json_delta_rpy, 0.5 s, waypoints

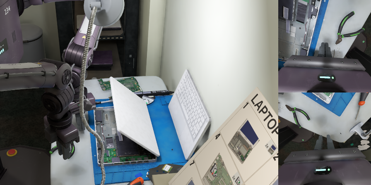R 369 -179 119, 0 0 -100, 82 -58 0, 14. L 343 37 32, 8 -11 -99, -82 -57 0, 1. Base. Camera 718 -893 916, -14 79 -59, 98 21 4

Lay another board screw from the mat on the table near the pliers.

{"right": {"position": {"x": 0.1, "y": 0.0, "z": 0.0}}, "left": {"position": {"x": 0.7, "y": -0.2, "z": -17.2}, "rotation": {"roll": -0.3, "pitch": 0.3, "yaw": 0.5}, "grip": 0.03}, "base": {"forward": 0.1, "left": -0.2, "turn_left": 0.0}}
